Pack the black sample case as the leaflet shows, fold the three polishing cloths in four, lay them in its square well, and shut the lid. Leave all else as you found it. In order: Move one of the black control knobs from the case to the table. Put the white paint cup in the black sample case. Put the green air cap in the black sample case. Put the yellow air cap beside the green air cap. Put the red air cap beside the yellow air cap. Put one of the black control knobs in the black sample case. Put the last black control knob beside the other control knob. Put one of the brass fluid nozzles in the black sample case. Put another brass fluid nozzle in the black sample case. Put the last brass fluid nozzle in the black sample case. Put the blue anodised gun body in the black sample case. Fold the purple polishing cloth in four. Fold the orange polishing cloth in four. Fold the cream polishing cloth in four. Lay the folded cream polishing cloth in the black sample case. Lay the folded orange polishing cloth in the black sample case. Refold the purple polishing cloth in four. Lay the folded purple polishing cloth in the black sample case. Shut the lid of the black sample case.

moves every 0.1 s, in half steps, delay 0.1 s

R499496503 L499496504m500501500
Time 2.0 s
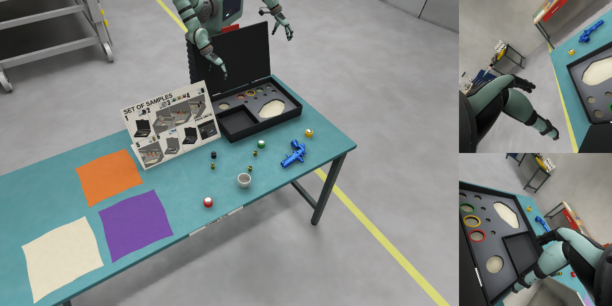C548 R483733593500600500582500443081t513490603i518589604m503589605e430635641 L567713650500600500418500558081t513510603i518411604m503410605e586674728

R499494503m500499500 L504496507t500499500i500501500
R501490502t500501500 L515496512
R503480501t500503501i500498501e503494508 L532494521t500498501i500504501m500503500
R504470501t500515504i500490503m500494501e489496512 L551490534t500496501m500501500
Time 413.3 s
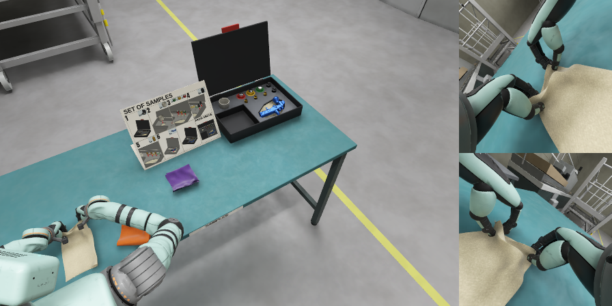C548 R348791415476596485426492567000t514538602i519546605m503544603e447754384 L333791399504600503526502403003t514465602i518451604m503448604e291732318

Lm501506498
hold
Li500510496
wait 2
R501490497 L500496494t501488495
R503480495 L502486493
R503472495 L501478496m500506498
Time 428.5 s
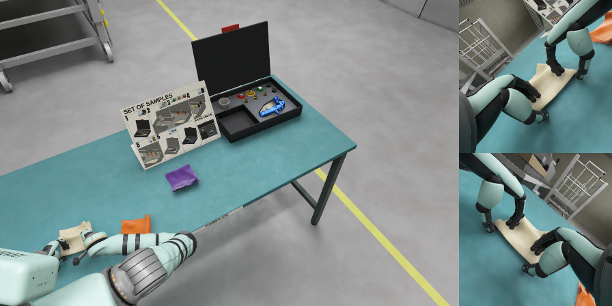C548 R361789389477597501445486582028t512519604i518560605m504560605e459760375 L341789381518597516515513402028t513481605i518441605m503440605e282740301

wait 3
R501498497 L500498500
R499500498 L500500500
L502502499
R500500500 L504504499
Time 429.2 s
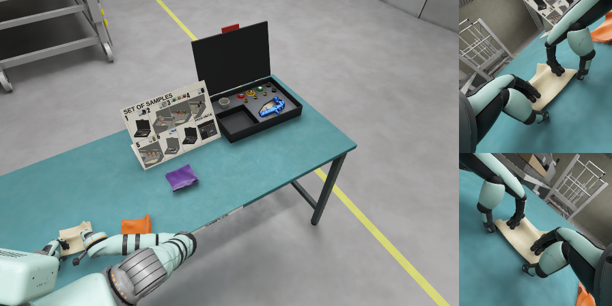C548 R361789389477597501445486582028t512519604i518560605m504560605e458761375 L341790381518597516515513402028t513481605i518441605m503440605e282740301

L502504499
R501500497 L502506499
R500502500
R500502500
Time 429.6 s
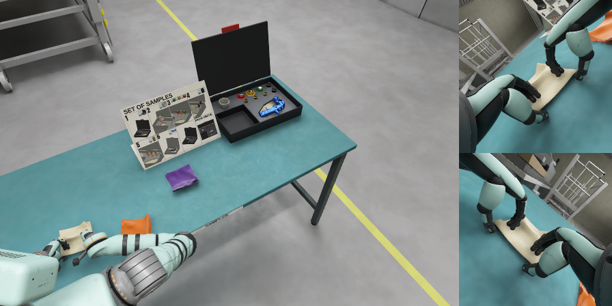C548 R361790389477597501445486582027t512520604i518560605m504560605e458761375 L341790381517597516515513402027t512481604i518441605m503440605e283740301

L500504500
Rt501499500
Lt501501501
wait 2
R500502500497500499500 L502504499500500500500
R498502501494500496500t501498501 L503504501496500499500t501502500
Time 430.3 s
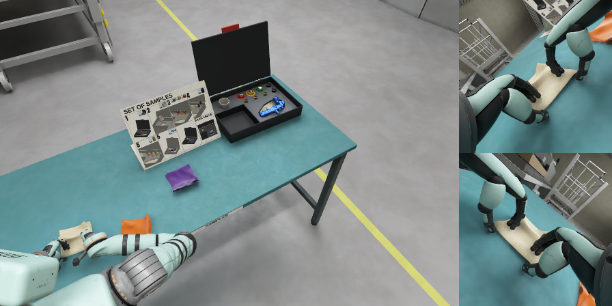C548 R361790389477597501445486582027t513520604i518560605m504560605e458761375 L341790381518597516515513402027t512480605i518441605m503440605e282740301

R498502501494500496500 L501504502493500498500
Lt502502500
Rt500501500 L502504499t501498500i500502500
R499502498t500508498i500496499m500498499 L502504499t501491499i500505499m500502500
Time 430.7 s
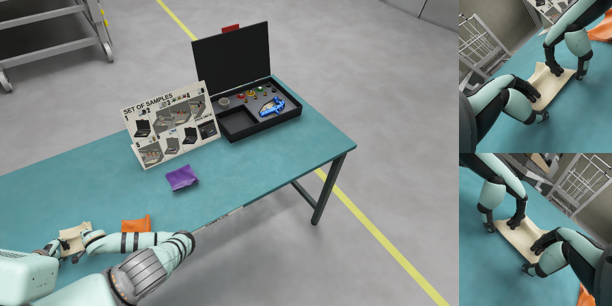C548 R361790389479598497445490583028t513519605i518560605m504559605e457760376 L341790381518598512515509402028t513481604i518441605m503441605e282739303

Rt501513497i500492499m500496499 L503504501t501486497i500508498m500503499
R498502501t502518495i500489497m500494498 L501502504t502482495i500511497m500506499
R498500501t501512497i500492498m500495499
R498500501t501510497i500494498m500495499 L500502500t501489497i499508498m500505500
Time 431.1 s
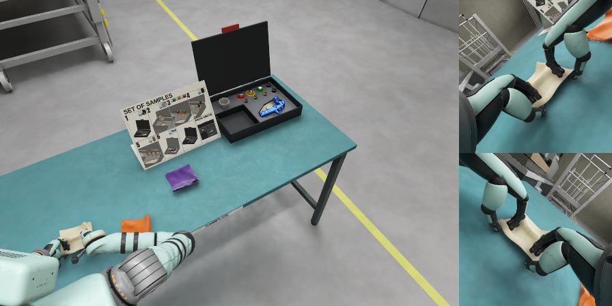C548 R361790389479598497445490583015t513528603i518554604m504557604e457760376 L341790382518598512515510402014t513472603i518447604m503443604e283739303

Ri500496499m500495500 L500502500i499508498
R500500500t500506498i500495499 Lt500491497i500507498m500503500
R498502501t500507498m500495500 L500502500t500493497i500507498m500503500
Ri499494498m500495499 L501504502t500492497m500503500
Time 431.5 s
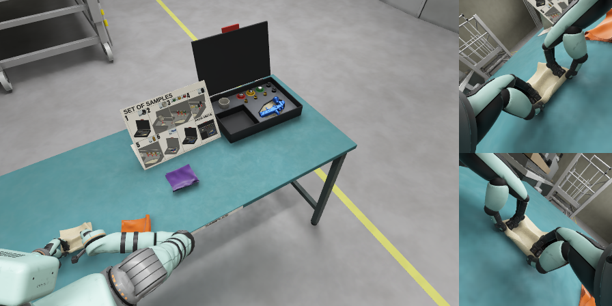C548 R360790390479598498445490583003t514535601i518549603m504553604e457760376 L341790382518598513515510402001t515464601i517451603m503449603e283739303

R500502500t500508497i499493498m500495499 Lm500503500
R499502503t500509497 L500502500t500491497i499508498
Ri500492498 L498504501m500502500
R498504501m500496499 L499504503t500490496i500509497
